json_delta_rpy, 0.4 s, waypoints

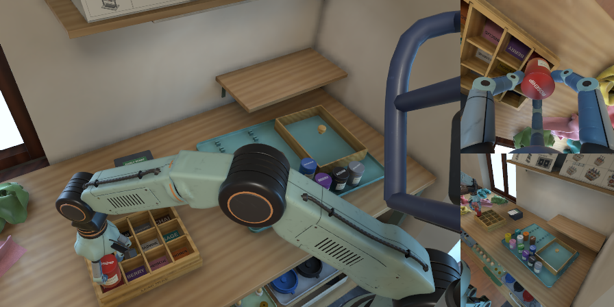R 521 376 135, 0 0 -100, 12 99 0, 46, tips 0 -30 146, 28 16 146, -26 15 146. Base. Camera 15 490 974, 50 -50 -71, -66 -75 5

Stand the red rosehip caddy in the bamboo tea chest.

{"arm": {"position": {"x": 0.1, "y": -0.1, "z": -48.0}, "rotation": {"roll": -0.1, "pitch": -0.1, "yaw": 0.0}, "grip": 0.22, "thumb": {"thumb_x": 0.0, "thumb_y": 30.0, "thumb_z": -14.4}, "index": {"index_x": -37.2, "index_y": -21.9, "index_z": -23.5}, "middle": {"middle_x": 36.7, "middle_y": -20.7, "middle_z": -23.4}}}
